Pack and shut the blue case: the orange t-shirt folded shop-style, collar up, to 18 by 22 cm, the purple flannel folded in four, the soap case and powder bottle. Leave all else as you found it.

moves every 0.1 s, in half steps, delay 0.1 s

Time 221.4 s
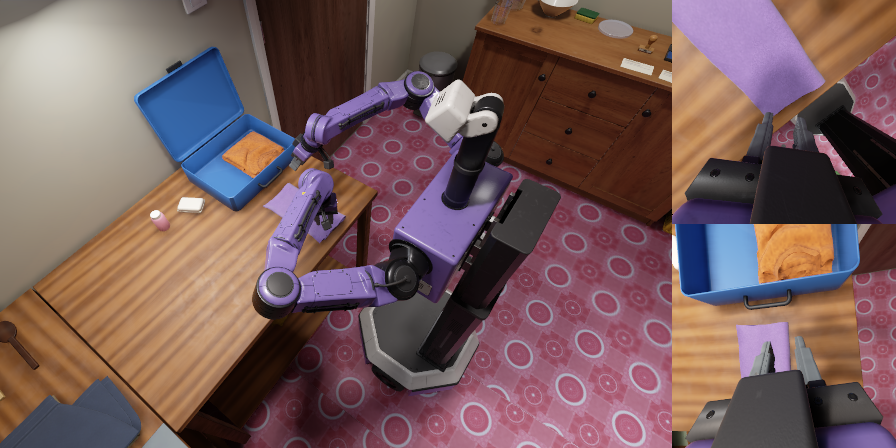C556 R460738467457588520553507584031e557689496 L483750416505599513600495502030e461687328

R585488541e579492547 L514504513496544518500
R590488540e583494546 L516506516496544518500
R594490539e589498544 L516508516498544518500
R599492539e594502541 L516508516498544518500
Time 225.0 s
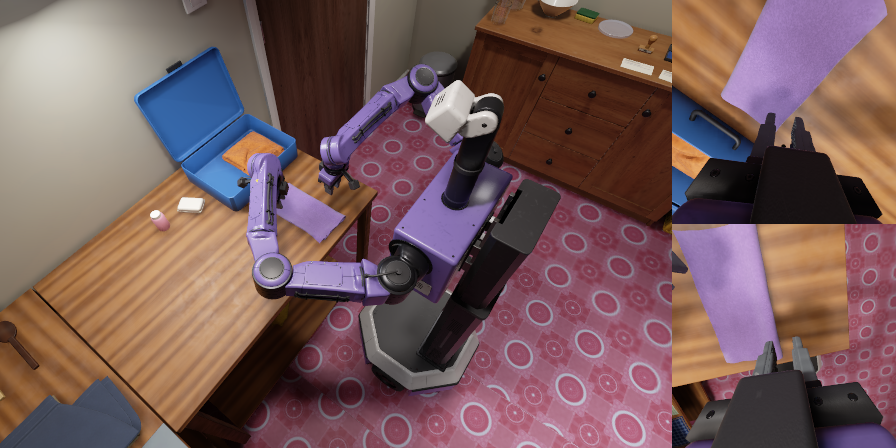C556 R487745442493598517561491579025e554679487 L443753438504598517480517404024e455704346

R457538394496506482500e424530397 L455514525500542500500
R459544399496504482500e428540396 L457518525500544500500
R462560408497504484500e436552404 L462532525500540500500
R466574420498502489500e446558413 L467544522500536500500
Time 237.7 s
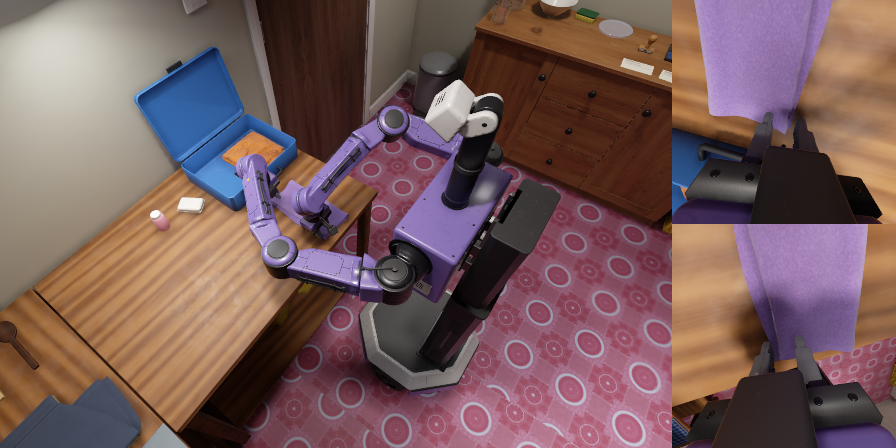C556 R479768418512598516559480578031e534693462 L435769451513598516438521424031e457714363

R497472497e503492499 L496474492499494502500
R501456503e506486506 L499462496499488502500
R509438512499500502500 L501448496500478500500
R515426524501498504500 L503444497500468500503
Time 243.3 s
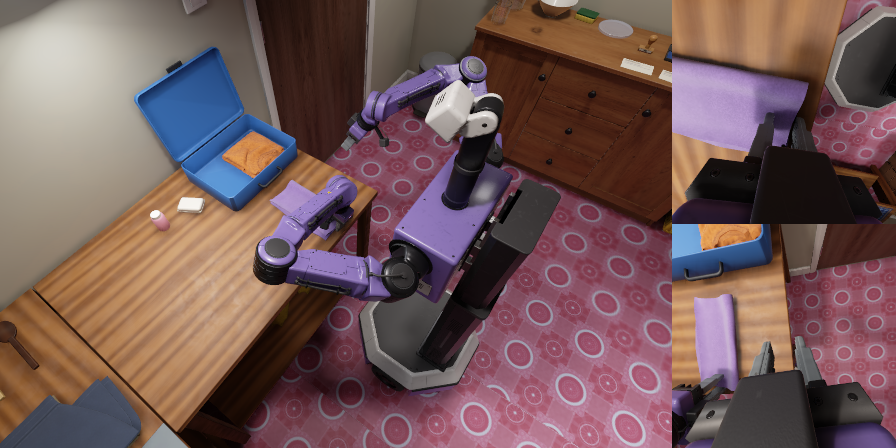C556 R502734484458589520554506584031e599689512 L489771425488599511576516436022e457692349

L494502504498500499490
L492502506500500500490
L492504506500500500496
L492504506
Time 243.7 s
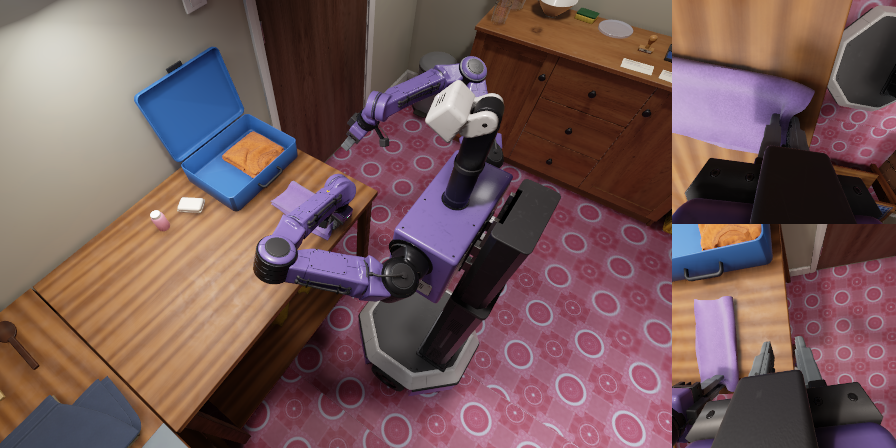C556 R502734484458589520554506584031e599689512 L489771426488599510575516436012e457692350

L492504506500500500494
L492504506500500500494
L494504504500500500495
L495504502500500500495
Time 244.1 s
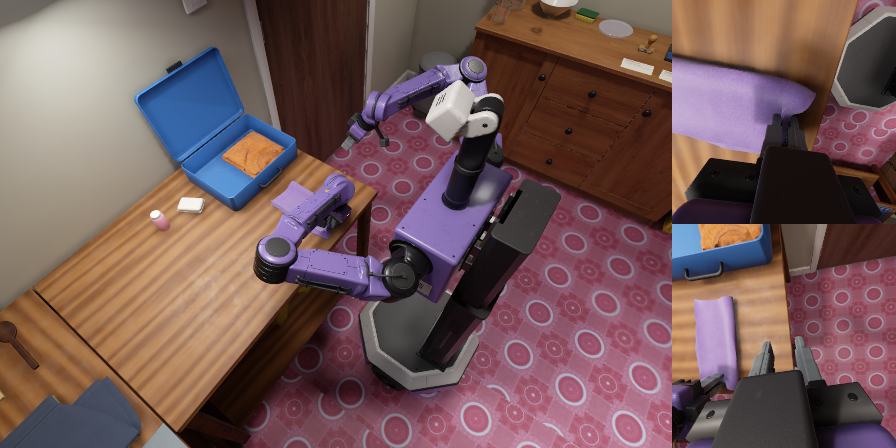C556 R502734484458589520554506584031e599689512 L488771427488599510575516436010e457692350

L497504501500500500495
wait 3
L495494502499500497500
L494484504
L489470507497500497500
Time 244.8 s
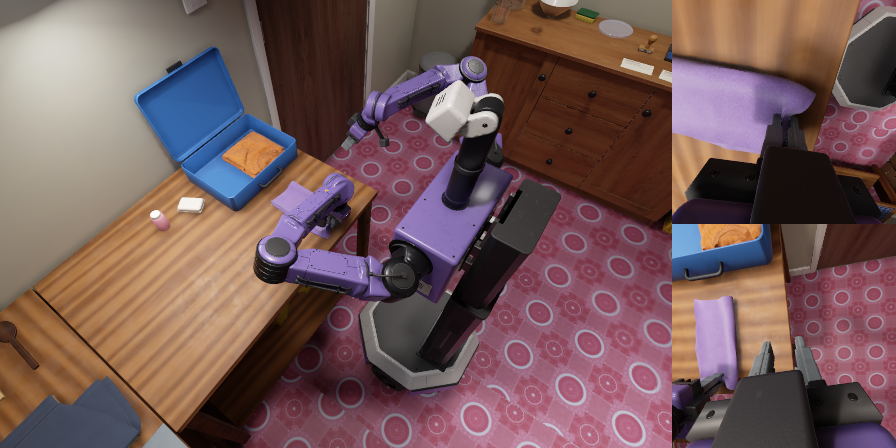C556 R502734484458589520554506584031e599689512 L487770427488599510575516436010e457692350

L488458511496500494500
L485450514
L481448517496498494500
L477450517496498494500e506486502
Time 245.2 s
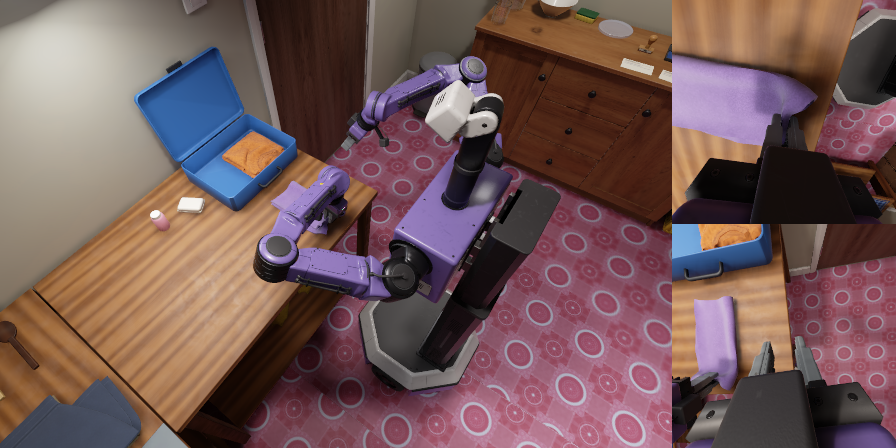C556 R502734484458589520554506584031e599689512 L485764429491599508576513436010e458689350

L474452519496498494500e505488504
L472454520496500494500e504490508
Re501508503 L471456522496500494500e504488512
L470460525496500494500e505490517
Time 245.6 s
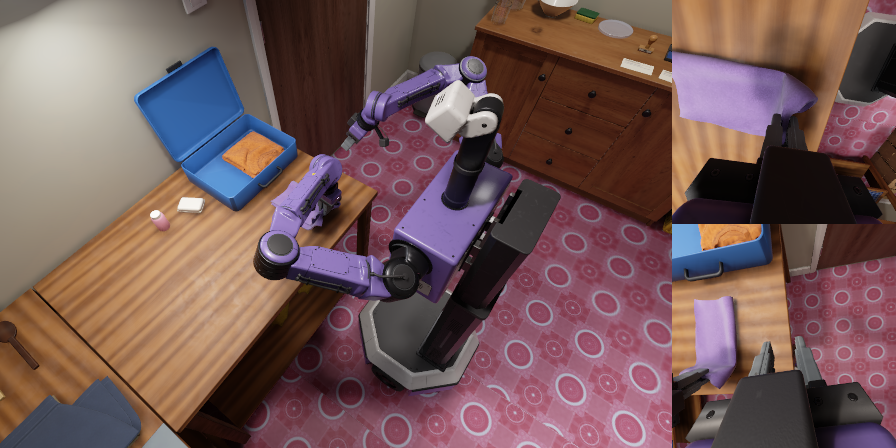C556 R502734484458589520554506584031e599689512 L481757432494600506577509436010e459687350

L467462529496498494500e505492521
L462466529496498494500e505494523
L462470529496498494500e504496525
L460474530496500494500e505496527
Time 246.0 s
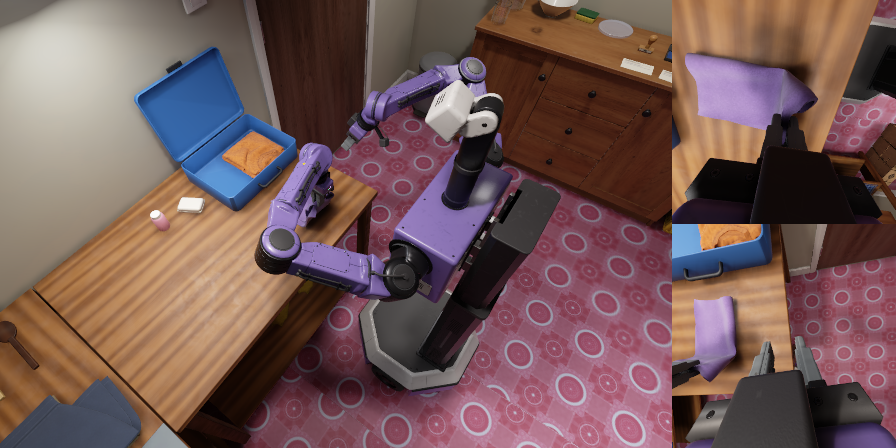C556 R502734484458589520554506584031e599690512 L476751436497600503577505437010e460685353

L460478530496500494500e505500529
L465484528495500496500e505502529
L471488522
L482494515
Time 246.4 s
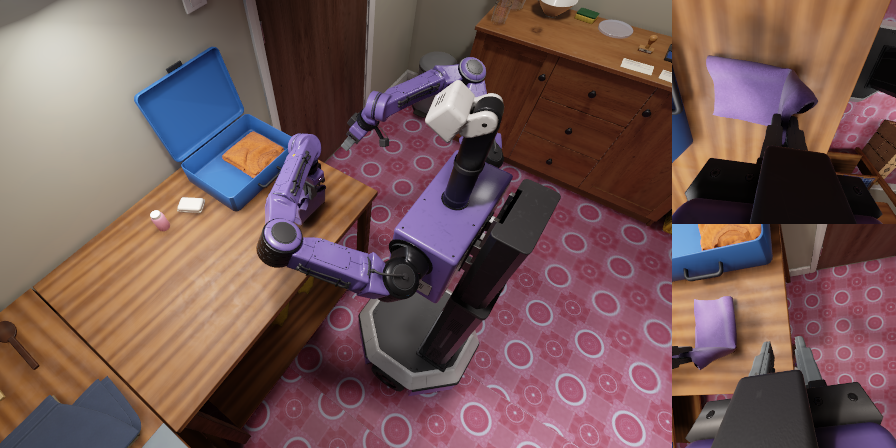C556 R502734484458589520554506584031e599690512 L470748441500600500577500437010e460685357

L489496507
hold
L500498500501498498500
L500500500
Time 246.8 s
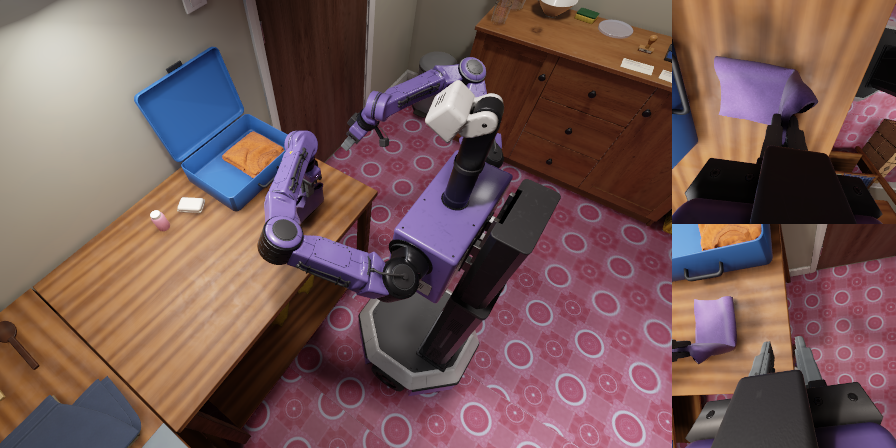C556 R502734484458589520554506584031e599690512 L468747442500600500577500436010e461685359

hold
hold
hold
L494500504498500499500
L488502509499500497500
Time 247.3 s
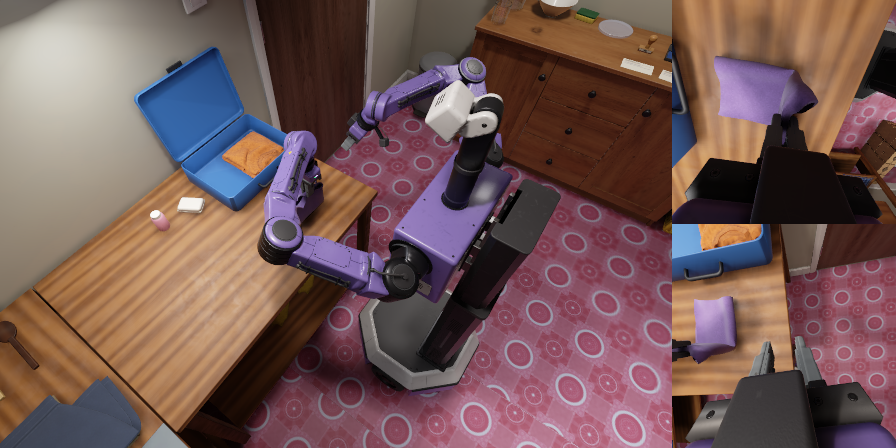C556 R502734484458589520554506584031e599690512 L468747442501600500578500437010e461685359

L480506516498502495500
L471510522498502495500
L465514526496502492500
L465516528496500492500
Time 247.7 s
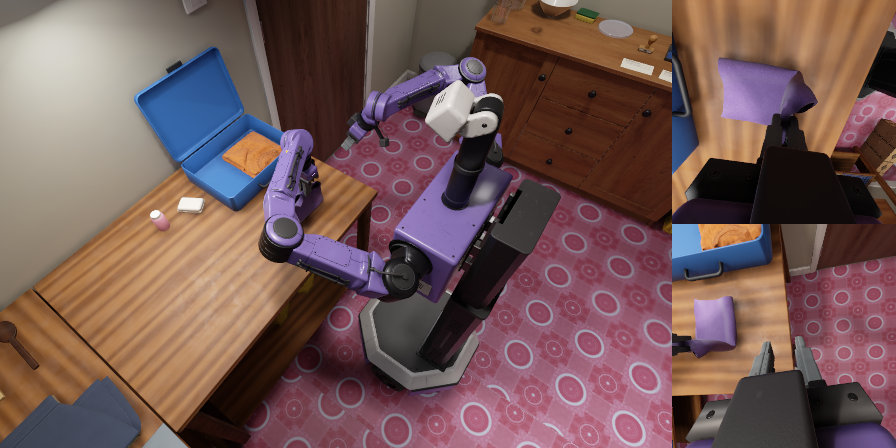C556 R502734484458589520554506584031e599690512 L466748444503600499577497437010e461686361

L465520528496500492500
L465522526496500492500
L466526524496500492500e501532534
L469528523496500492500
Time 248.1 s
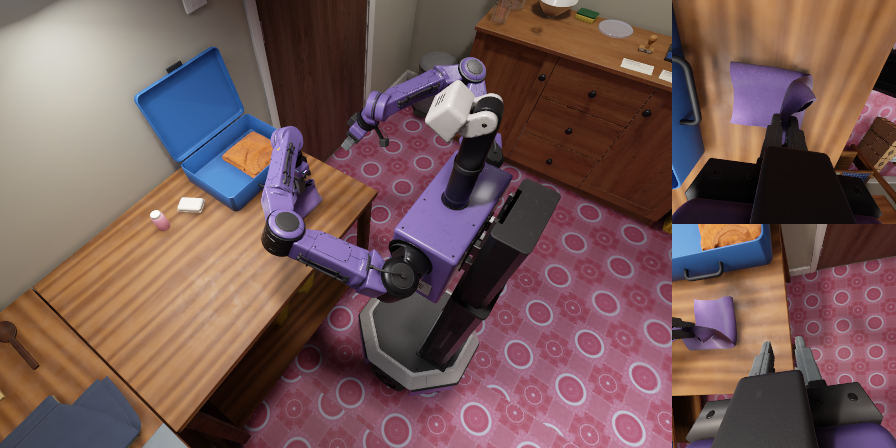C556 R502734484458589520554506584031e599690512 L460750449507600497577492437010e462689367

L471530524498500493500
L473532522498500493500
L473532522499500491500
L473532522497502490500
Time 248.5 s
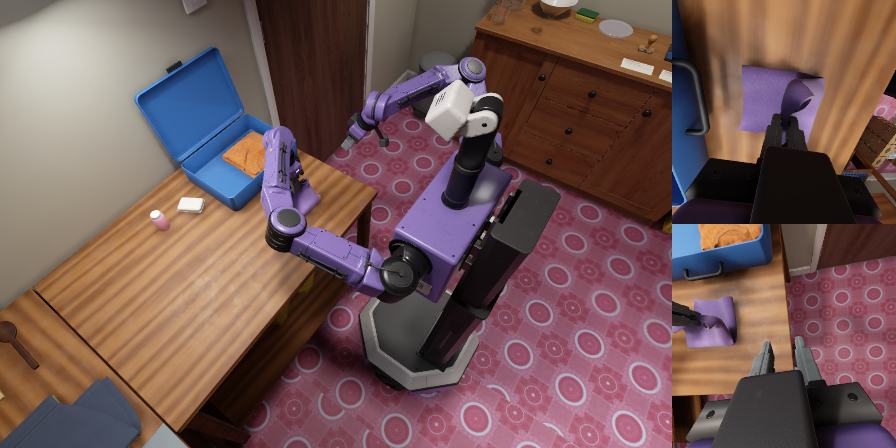C556 R502734484458589520554506584031e599690512 L455755452511599495576488437010e462694373

L472534520497502490500
L472534520496500492500
L474538519496500492500
L477538517496500492500
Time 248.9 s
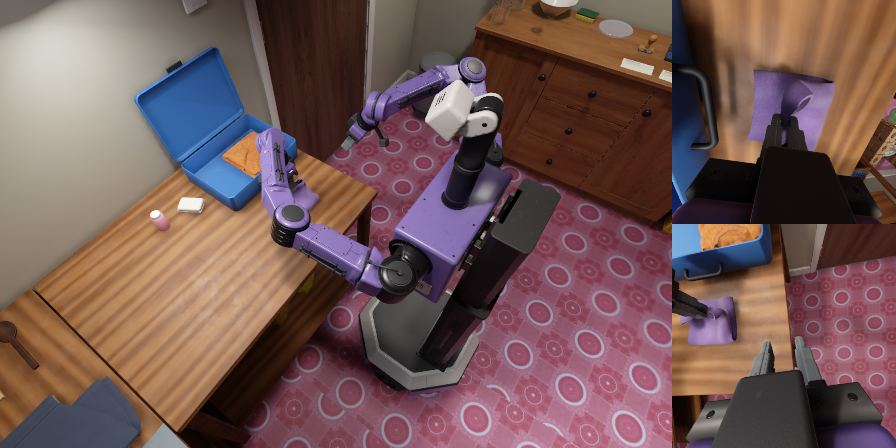C556 R502734484458589520554506584031e599690512 L451760456517598493575482436010e464699379

L482534515
L488528511499500496500
L492518506
hold
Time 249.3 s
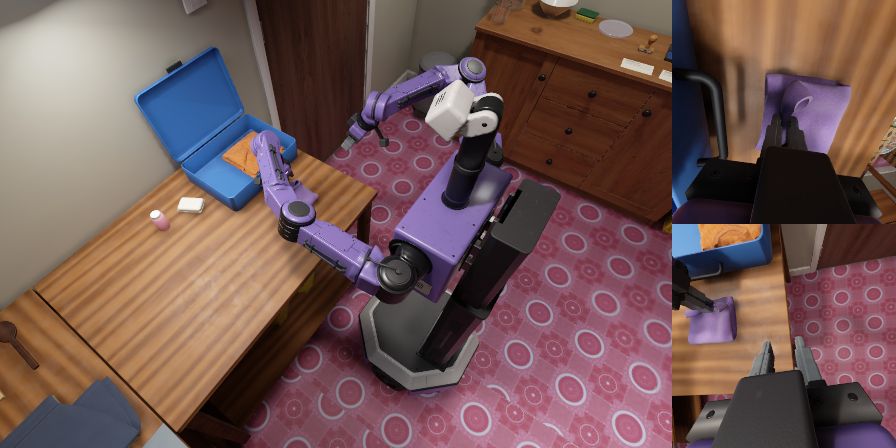C556 R502734484458589520554506584031e599690512 L448766458520597491574479437010e467704385

L497504501500500500500
hold
hold
hold
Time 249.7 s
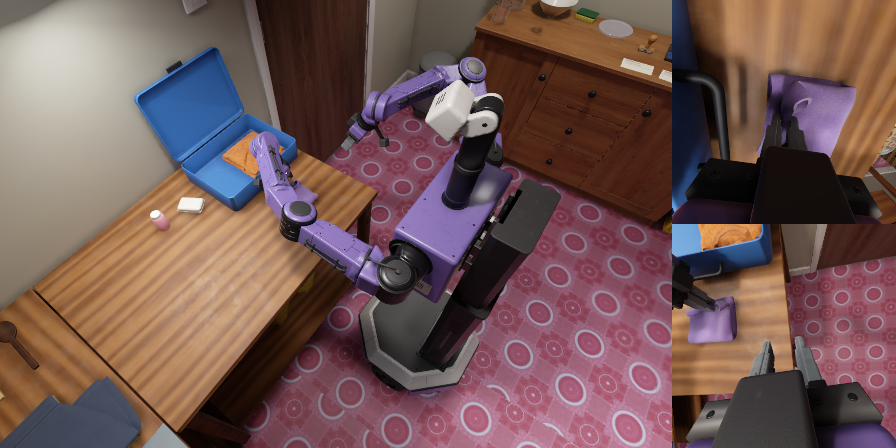C556 R502734484458589520554506584031e599690512 L447767459521597491574478437010e468705386

L497500503501500503510
L492498506504500508522
L488496511504500512500
L485492512507500515504
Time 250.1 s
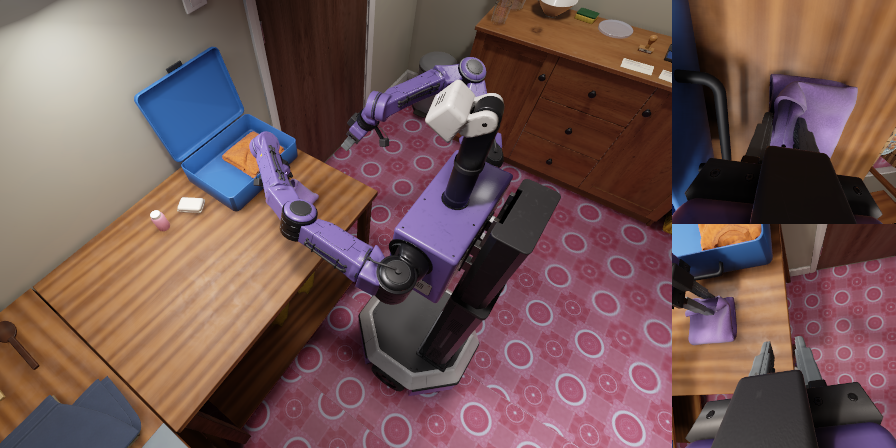C556 R502734484458589520554506584031e599690512 L447767459520598492574479436032e468705386

L483490511507500517500
L483486511507500517500
L484478509507502517500
L487470508505500515500e496484486
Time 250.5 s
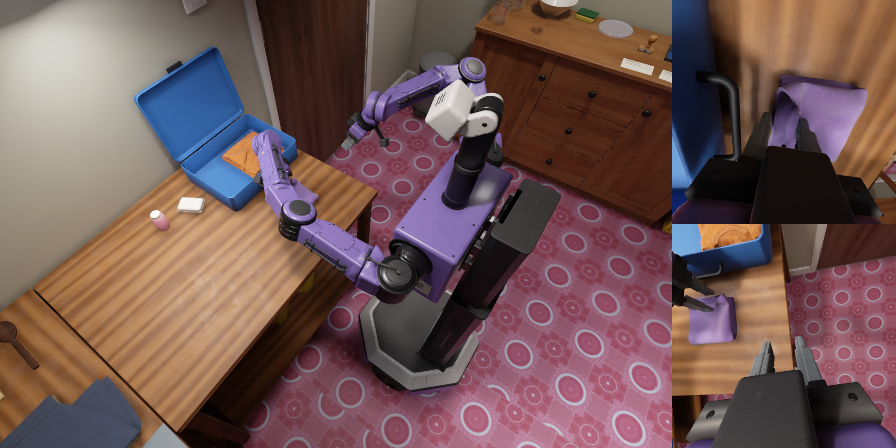C556 R502734484458589520554506584031e599690512 L445766461512599495576488436036e467703385

L492464504507500511500
L500458500506500508504
L510450489507500511500
L525446477510498514504
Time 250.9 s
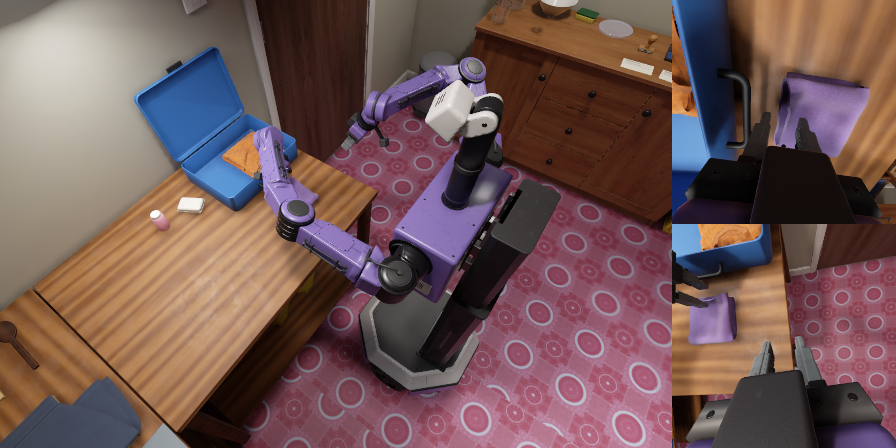C556 R502734484458589520554506584031e599690512 L443761462505600498576495436039e466700383

L540450463511498517500
L552462455513496517500e475452413
L558474448511498517500e480460412
L563486446513498517500e482468418
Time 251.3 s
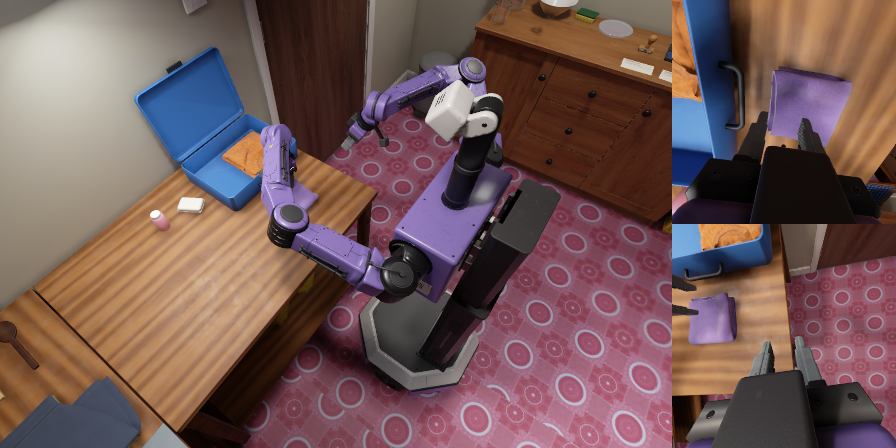C556 R502734484458589520554506584031e599690512 L448753457496600504577506436043e463692372

L561504447513498517500
L560522451513498517503
L548532460510498514500
L536534470509498512500
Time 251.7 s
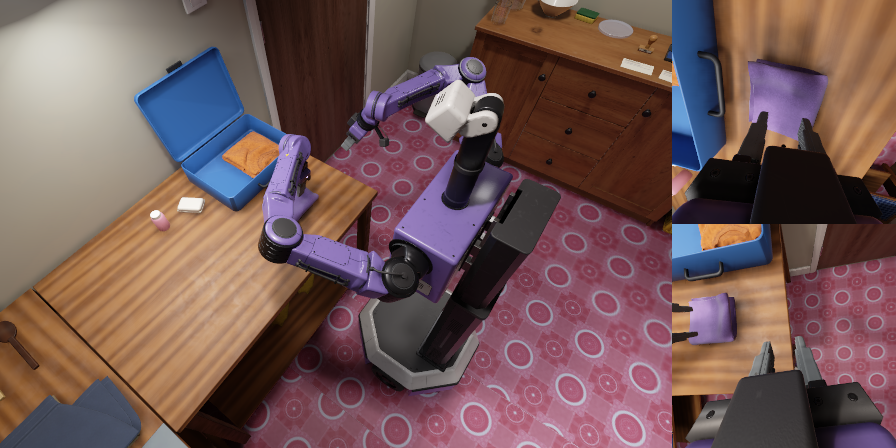C556 R502734484458589520554506584031e599690512 L457752449486598511577518438046e460687360

L521524482
L512514491
hold
hold
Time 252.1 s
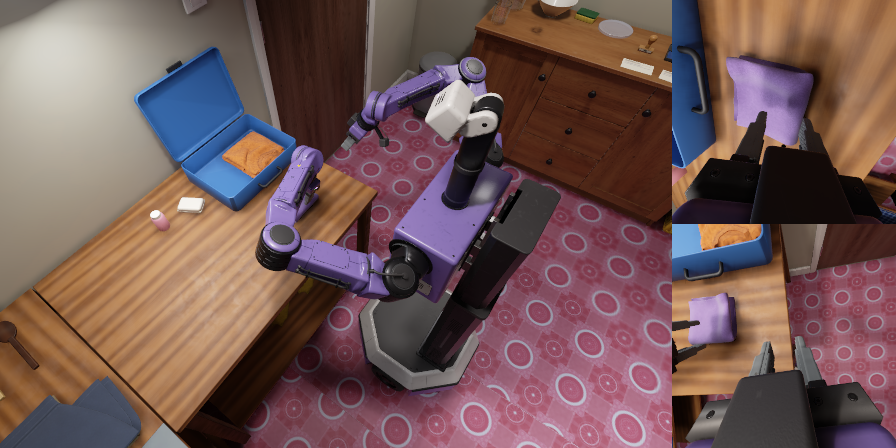C556 R502734484458589520554506584031e599690512 L462757445481597515576524440046e459687356

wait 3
L503506499
L505512498500498500496
L508522494
L511528493502498501495e496514501
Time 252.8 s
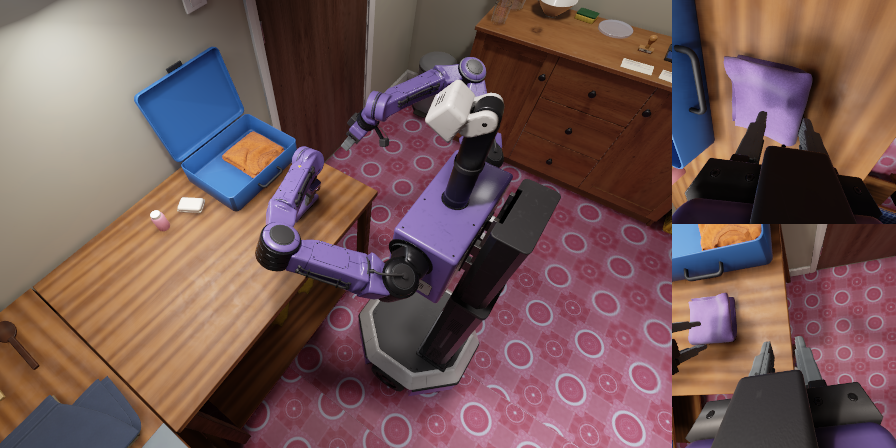C556 R502734484458589520554506584031e599690512 L462758445481597515576524440045e459687356

L510534495501498503500e496516501
L506538496
L503540497501498503500
L503540499
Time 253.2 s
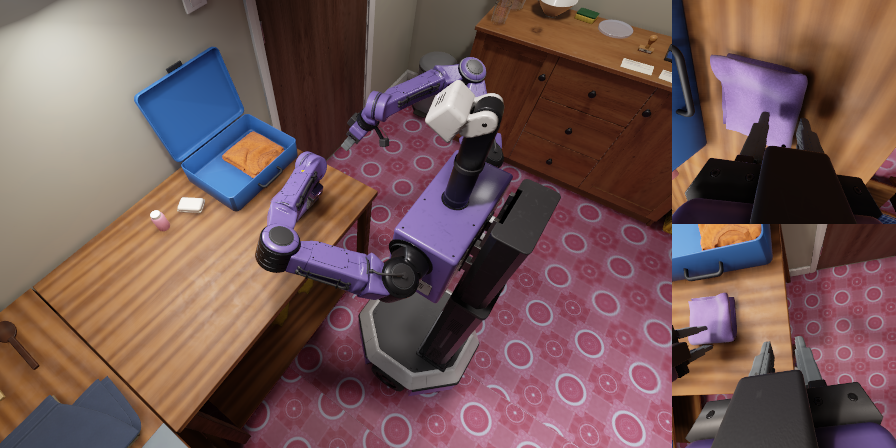C556 R502734484458589520554506584031e599690512 L463762444480597515577525441040e459689356

L500534500
L499528502
hold
hold
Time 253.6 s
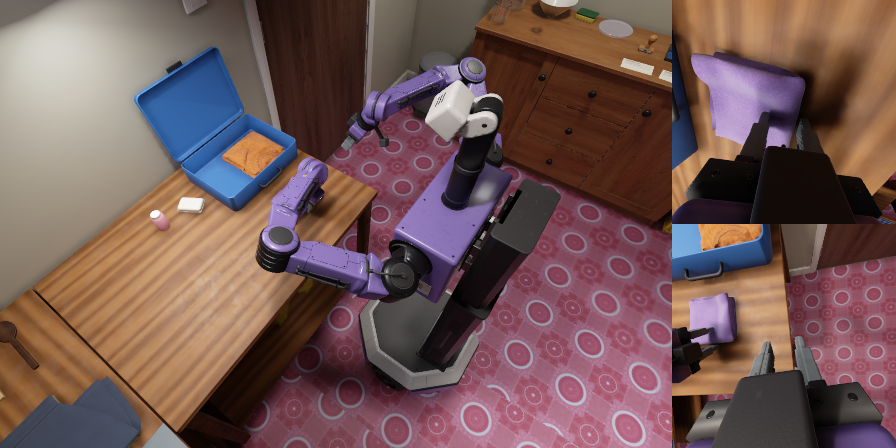C556 R502734484458589520554506584031e599690512 L463768444479597515577526442040e458691357

hold
hold
L498502499
L498504499
hold
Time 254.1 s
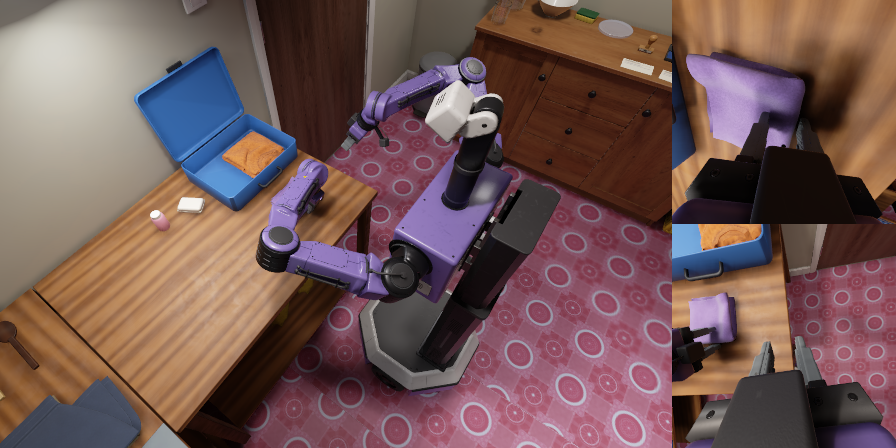C556 R502734484458589520554506584031e599690512 L463769444479597516577526442040e458692357

L498504499
L498504499
hold
L500504500501500498494
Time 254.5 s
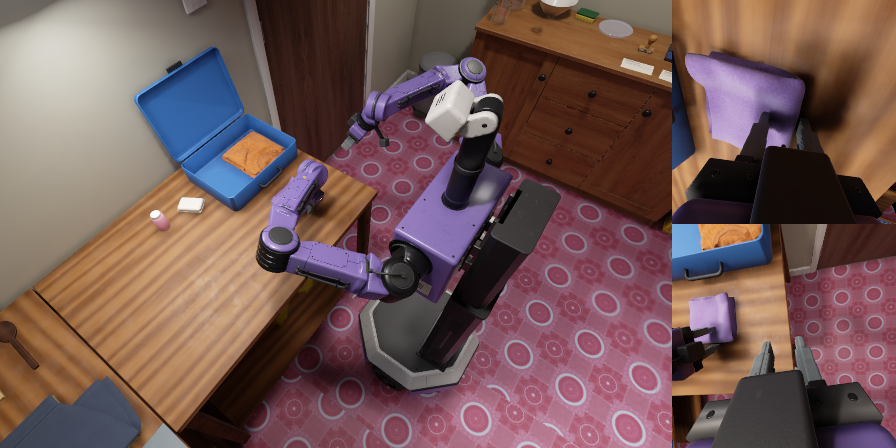C556 R502734484458589520554506584031e599690512 L463770444479597516577526441040e458692357

L497504501
L495504502500500500488
R500500500 L492504504
L494504504498500499490
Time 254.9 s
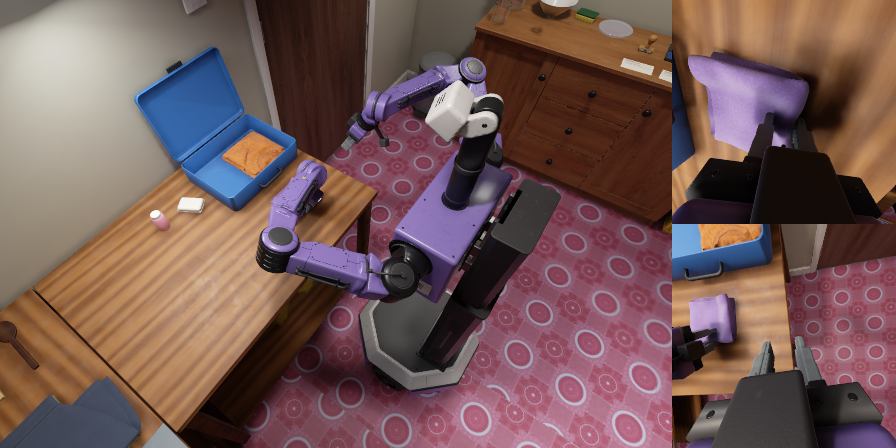C556 R502734484458589520554506584031e599690512 L463770445479597516577526442028e458692357

L494504506498500499490
L492504506498500499492
L492506506
L492506506500500500492
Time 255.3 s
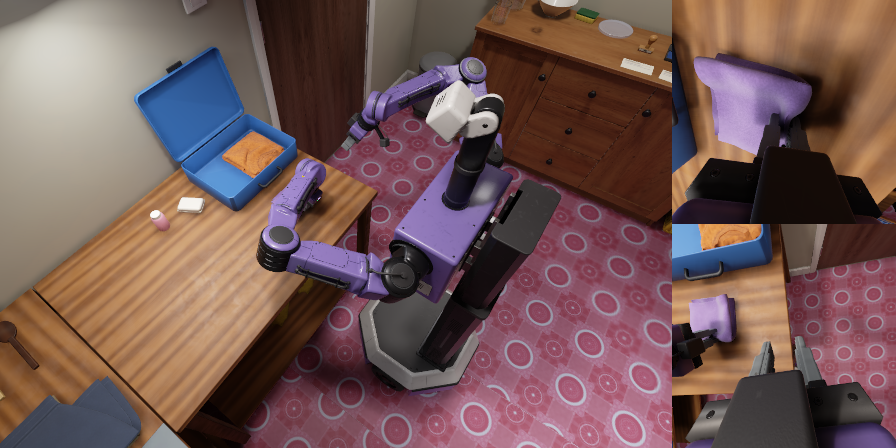C556 R503734484458588520554506584031e599690512 L462769445479597515577526441015e458692358

L494506504500500500493
L495508502501500498495
L495506502501500498495
L497506501500500500495
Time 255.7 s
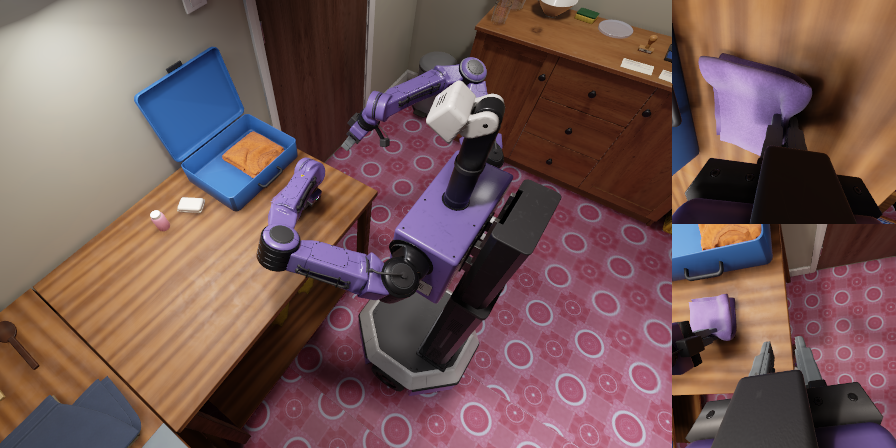C556 R503734484458588520554506584031e599690512 L461769446479597516577526441009e458692358

L497508501500500500495
L498508499500500500495
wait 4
L497498501
L497486503499498497500
L494468506497498497500
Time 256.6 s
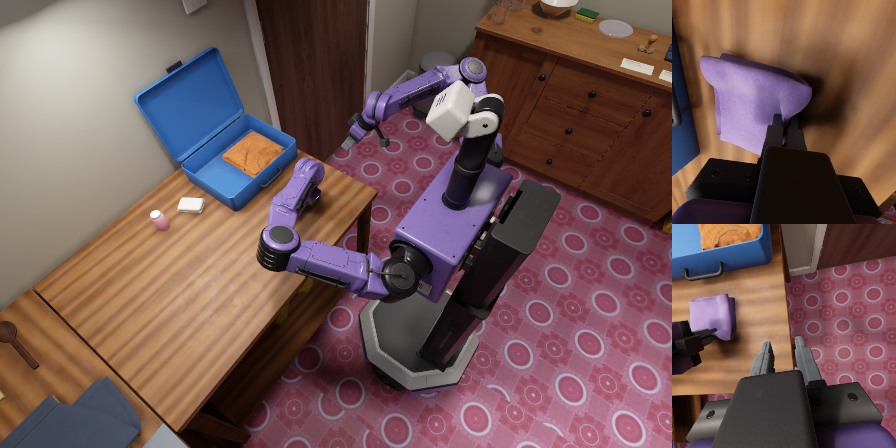C556 R503734484458588520554506584031e599690512 L461769446480597516577526441009e458692358

L490452509495498496500
L488440511495500496500
L485438514496500494500
L482438515496500494500e506486508
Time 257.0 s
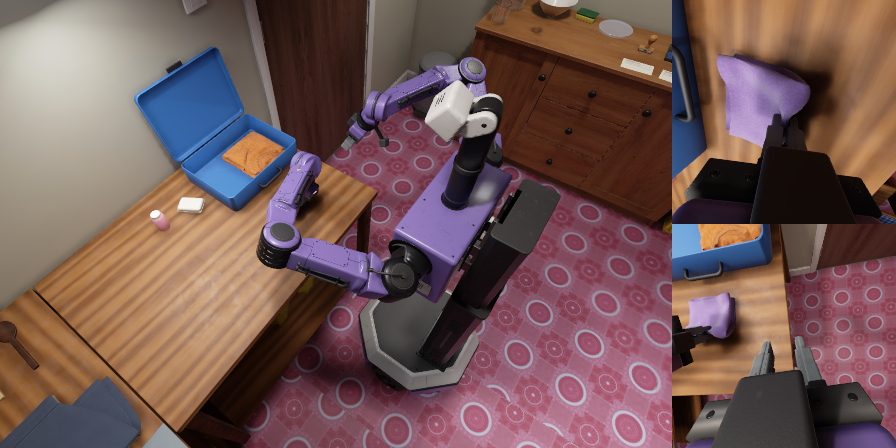C556 R502734484458589520554506584031e599690512 L460763447482597513578523441009e459689359

L480440516496500494500
L477442517496500494500
L474444519496500494500
L472444520496500494500
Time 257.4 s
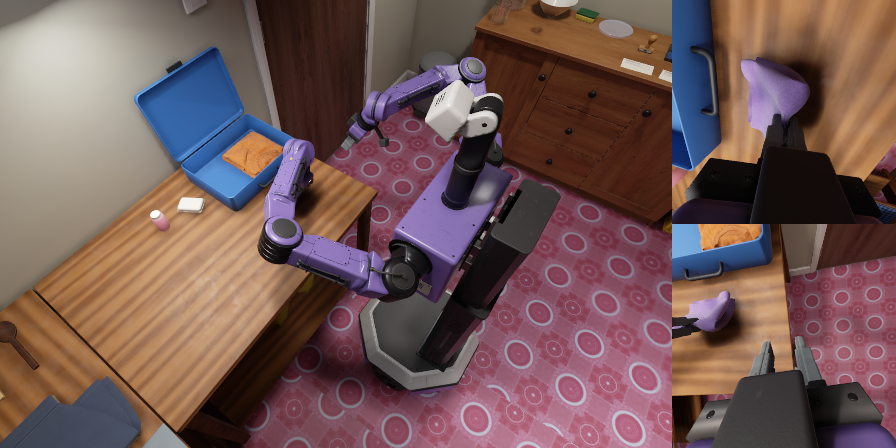C556 R502734484458589520554506584031e599690512 L457754449485598511578519441009e461687361

L471446522496500494500
L469446521496500494500
L470446519496500494500
L468446514498500495500
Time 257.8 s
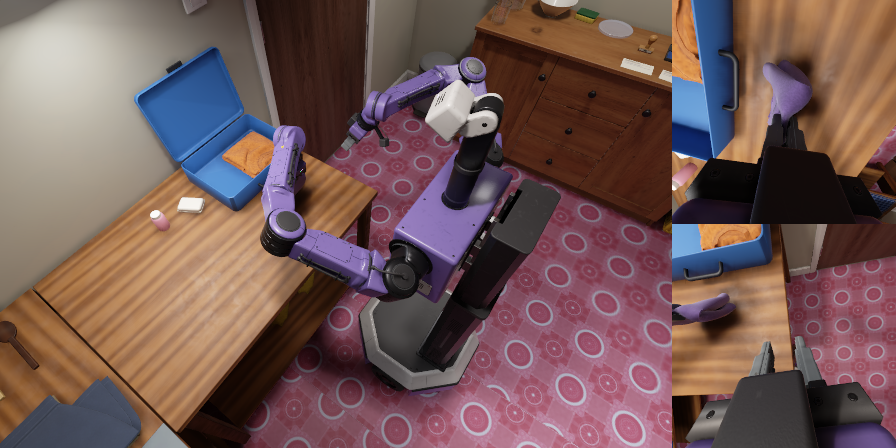C556 R502734484458589520554506584031e599690512 L452745453488599509579515441009e462684364

L466446512498500495500e510496520
L464446506e509496518
L461446501497500497500e509496518
L461448497497500497500
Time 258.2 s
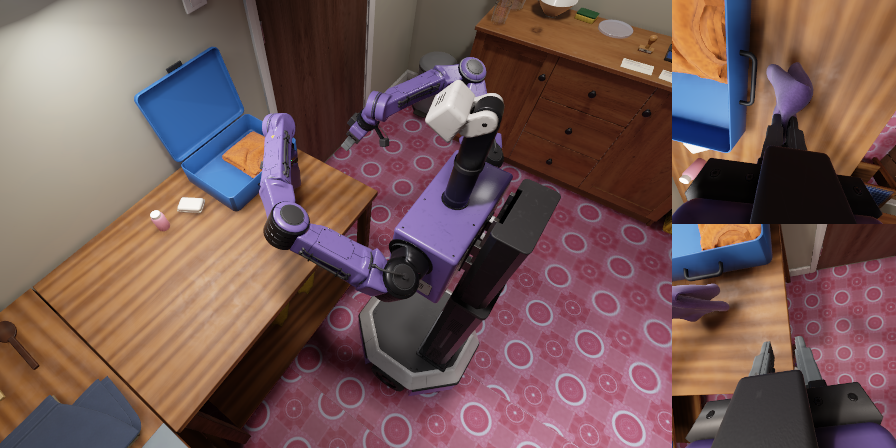C556 R502734484458589520554506584031e599690512 L447737455490599507579512440009e464683368

L458450494497500497500
L457452489497500497500
L457456485
L462464482499500497500
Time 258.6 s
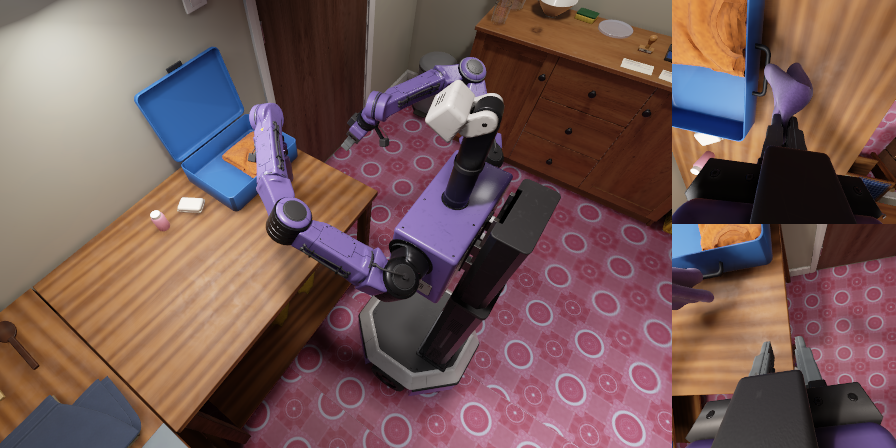C556 R502734484458589520554506584031e599690512 L440729454492599506579510440009e466682370

L470472483499500497500
L481484489
L489492494
hold
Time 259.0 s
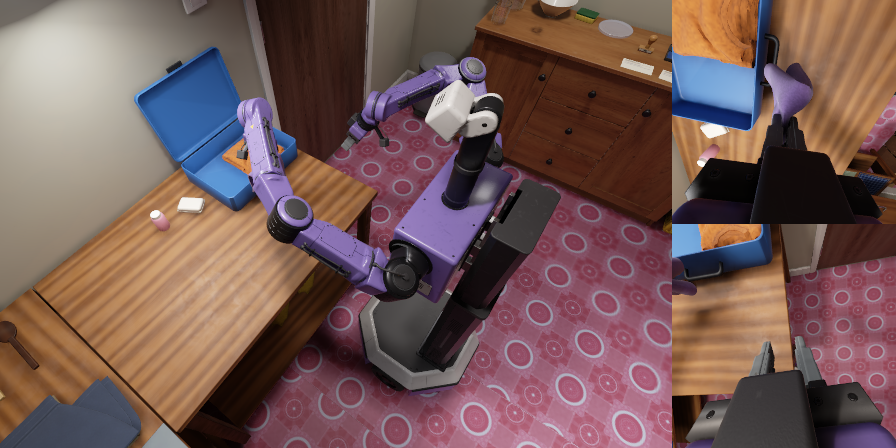C556 R502734484458589520554506584031e599690512 L435724452493600506580509440009e466681371

hold
hold
hold
hold
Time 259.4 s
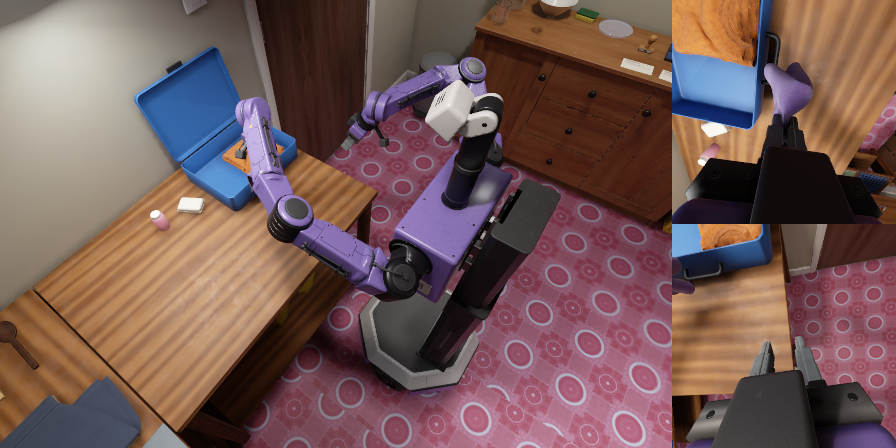C556 R502734484458589520554506584031e599690512 L434723452493600505579509440009e466681371

hold
L502500494 B502500499
R502500501 L506498489 B504500497
R505500504 L512500483499498497500 B508500494
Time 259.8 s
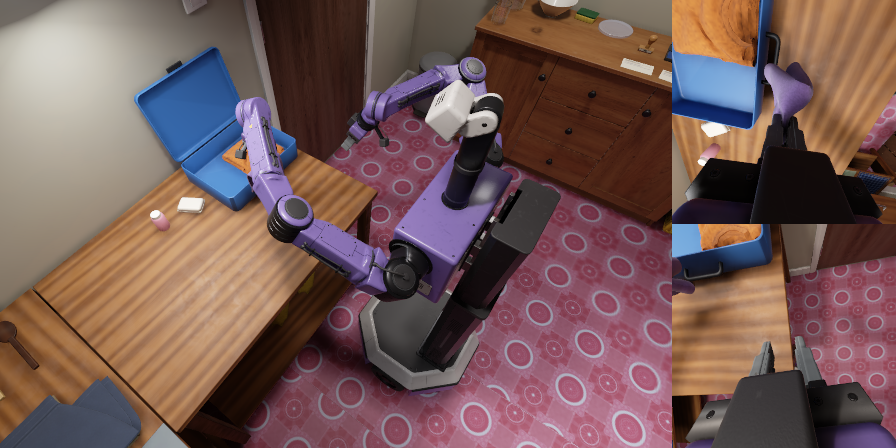C556 R502734484458589520554506584031e599690512 L434723452493600505579509440009e466681371

R506500506500502500500 L516500478 B511500492
R508500507 L520500473 B513500491
R506502506 L522500467498498499500 B514500490
R507500505500502500500 L522500461e489496452 B514500490
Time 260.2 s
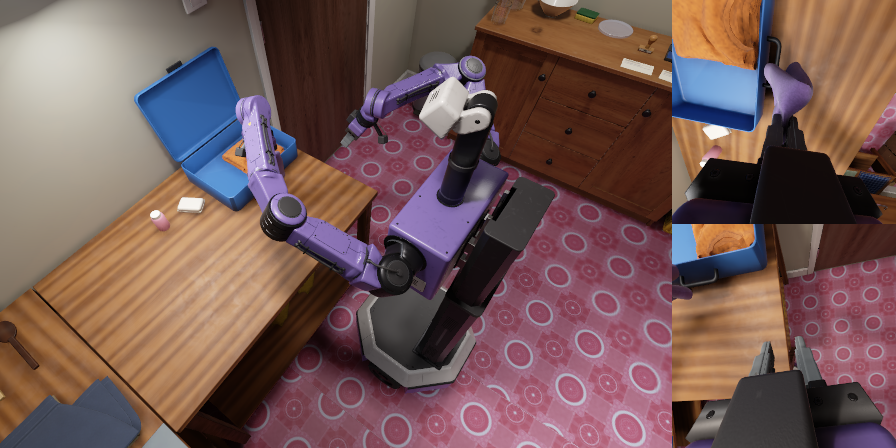C556 R502734489458588521556506583031e599690515 L435723454493600505579508439009e462680371

L520500460500496500500 B513500490
L518500462 B511500492
R499500497 L513498464499496497500 B509500494
R497500497500498500500 L507498468499496497500 B506500496
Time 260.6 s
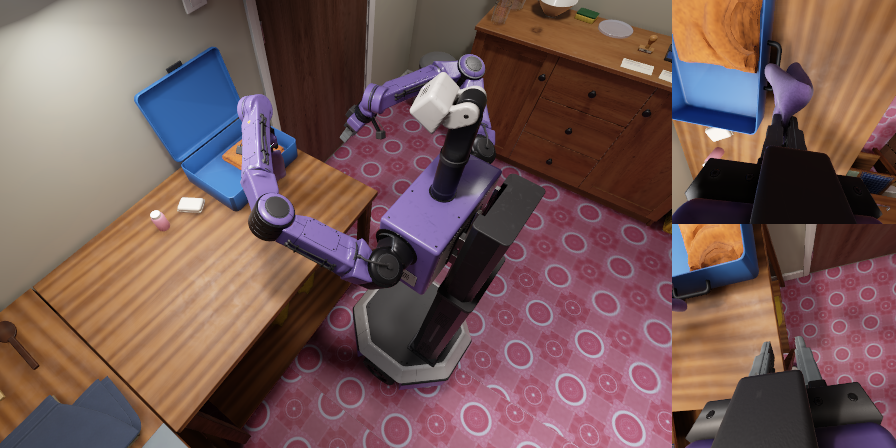C556 R501734495459589522559506581031e600690517 L435723455493600505578509438009e455679370

R494500494 L500498475
R494498494 L497498478498496499500 B501500499
R494498494 L496498482 B500500498
R497498497 L495500483 B500500496
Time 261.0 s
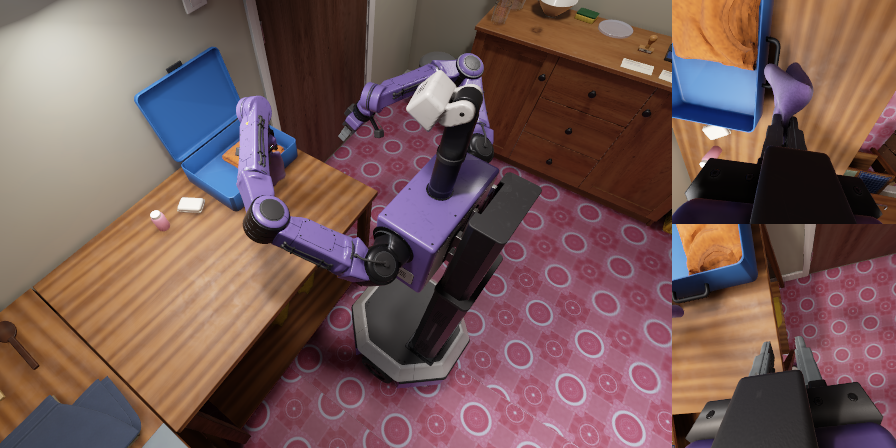C556 R500734496459589522559506581031e599690518 L435723453493600505579508439009e453678368

R500500500 L496502488500498500500 B500500494
R505500504 L496500488 B501500492
R509500505500502500500 L496500486500496500500 B501500490
R509500505 L496500482 B501500489
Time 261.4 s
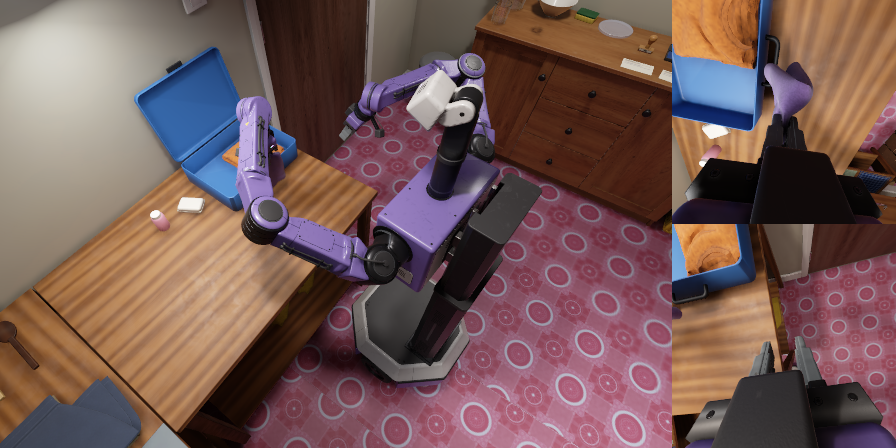C556 R501734496460589523560506580031e600690518 L435723453493600505579509439009e452678368

R509500505 L495500479499496497500 B501500487
R509500505500502500500 L492498474499494497500 B501500486
R509500505 L490500469 B501500484
R507500505500502500500 L488500466500494500500 B501500483
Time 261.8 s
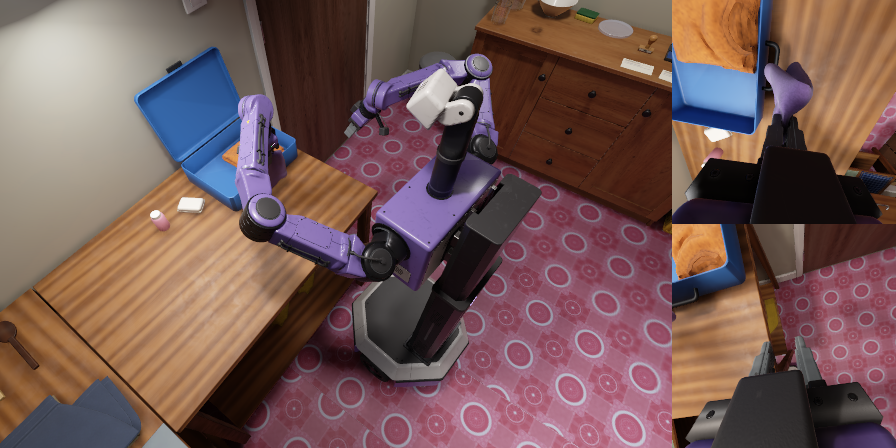C556 R506734500461588525563506577031e606690517 L436723455494600505578508438009e451678370

R508500503500502500500 L488500462500492500500 B501500481
R508500503 L485500459500492500500e492506461 B501500480
R508500503500502500500 L484498454498492499500e491508459 B502500479
L483500452498492499500 B502500479
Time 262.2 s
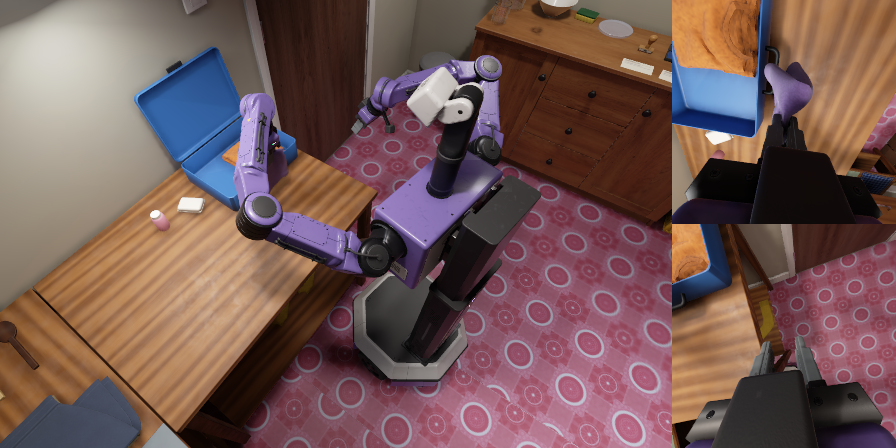C556 R513734504462588527568507573031e614690515 L437723457493600506577509437009e448678371

R505500504500502500500 L480500448498490499500 B502500478
R505500504 L479500446498488499500 B502500477
L480498442498488499500 B502500476
R506500502 L480498442498490499500 B502500475
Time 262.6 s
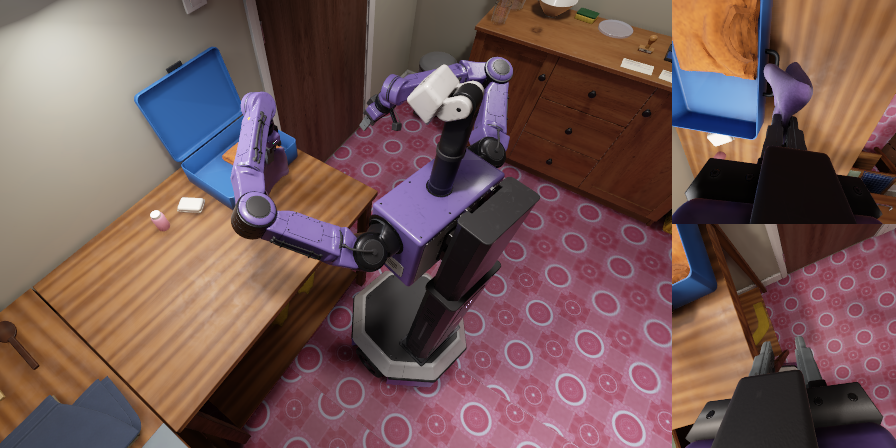C556 R521734508464588530573507568031e622690512 L437724458493600505577508436009e445679372

R506500502500502500500 L479500440498490499500 B502500475
L477500439500488500500 B502500474
L476500436500488500500 B501500474
L474500436498488499500e493522442 B501500474
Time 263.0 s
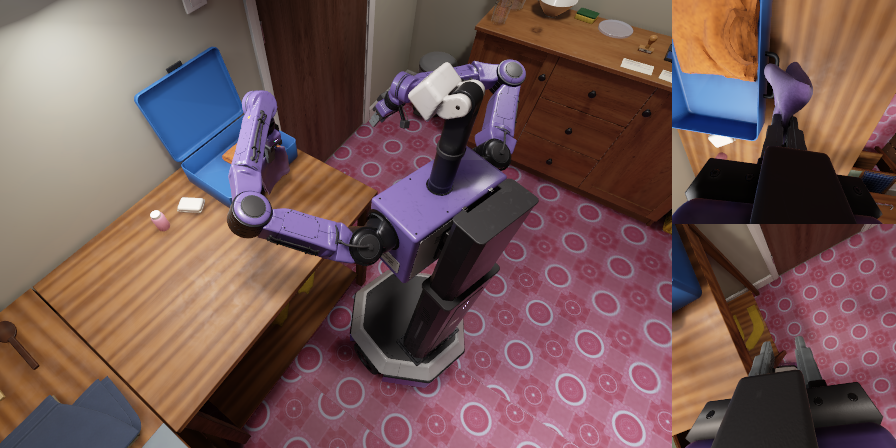C556 R530734512467588533578507562031e631690508 L438723460493600505576508435009e442680374

L474500434498488499500 B502500475
L474500434499486497500 B502500475
L474500436498486499500 B502500475
L474500436498488499500 B502500475
